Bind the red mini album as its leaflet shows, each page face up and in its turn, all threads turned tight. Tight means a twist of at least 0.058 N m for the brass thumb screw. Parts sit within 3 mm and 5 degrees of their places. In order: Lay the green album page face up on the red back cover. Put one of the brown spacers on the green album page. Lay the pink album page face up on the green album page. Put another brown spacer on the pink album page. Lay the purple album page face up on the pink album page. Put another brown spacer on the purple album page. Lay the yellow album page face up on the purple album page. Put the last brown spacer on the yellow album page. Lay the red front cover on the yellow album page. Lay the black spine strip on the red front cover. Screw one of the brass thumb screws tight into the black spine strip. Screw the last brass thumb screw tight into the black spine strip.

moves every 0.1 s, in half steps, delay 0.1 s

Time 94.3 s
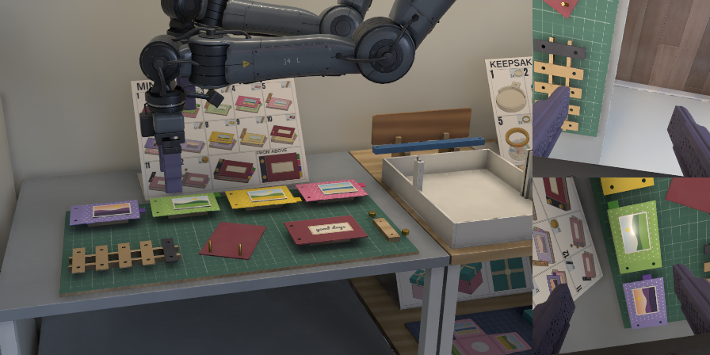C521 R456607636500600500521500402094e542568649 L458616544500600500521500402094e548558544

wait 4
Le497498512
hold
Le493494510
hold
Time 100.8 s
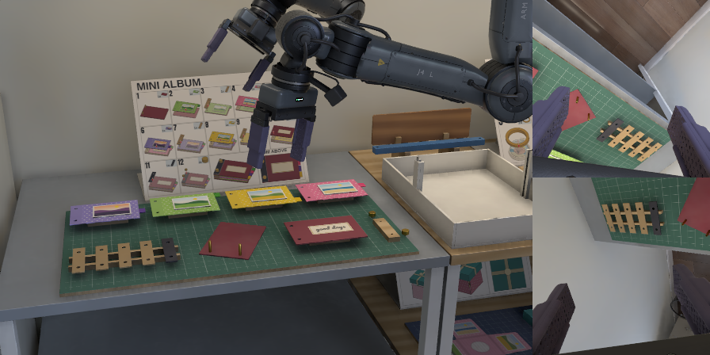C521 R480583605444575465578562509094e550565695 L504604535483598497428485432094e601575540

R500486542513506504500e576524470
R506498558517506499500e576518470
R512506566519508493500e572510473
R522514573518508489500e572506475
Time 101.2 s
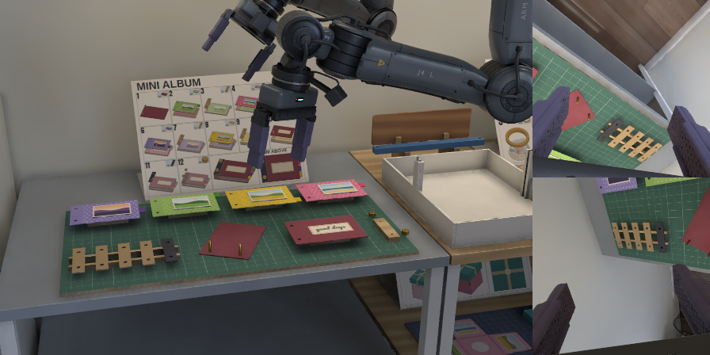C521 R480580614441577475577563512094e568572686 L504604535483598497428485432094e601575540

R533522579517506484500e571502477
R541528579518504480500e569496477
R548530577517502478500e565492478
R554530572513500477500e560490480
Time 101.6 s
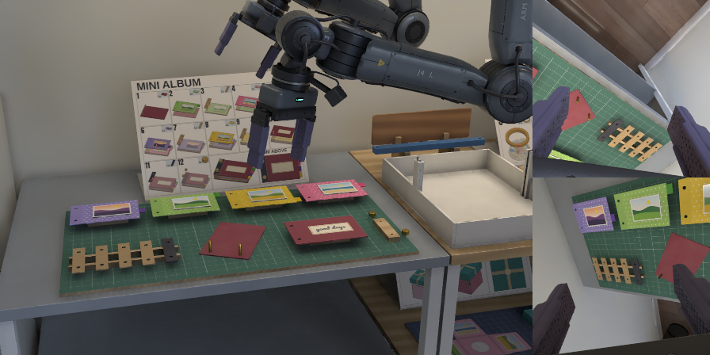C521 R487585631451586488585551516094e586573678 L504604535483598497428485432094e601575540

R557530567511500476500e556490479
R558526557509500478500e549488481
R556522550506500479500e544486486
R552520543504498480500e537488488
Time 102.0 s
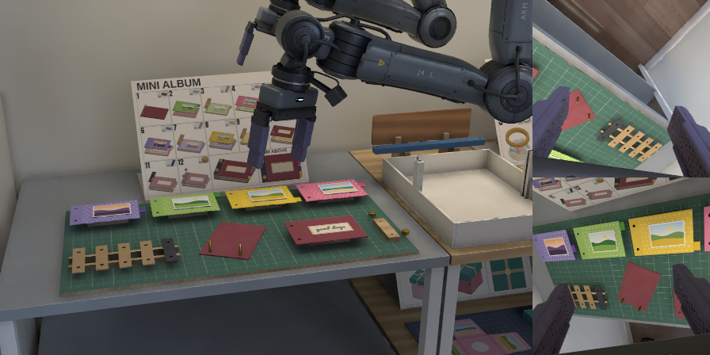C521 R500591646467594495592533519094e600570672 L504604535483598497428485432094e601575540

R546516534503498482500e531488488
R540512526502498486500e526490491
R530508519501500490500e520492496
R519506512500500494500e511496497
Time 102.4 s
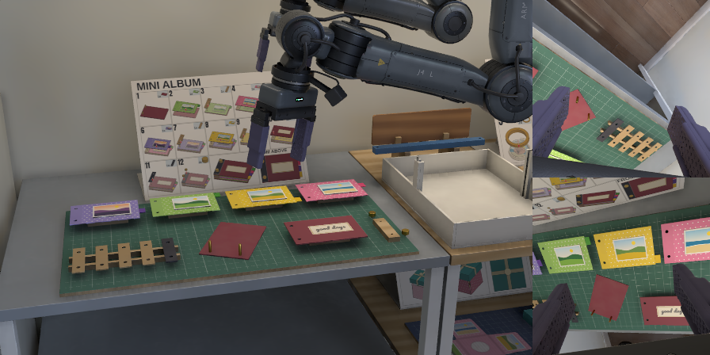C521 R511595653480598496596520521094e607567668 L504604535482598497428485432094e601575540

R508502507e504498499
Re499500502
hold
hold
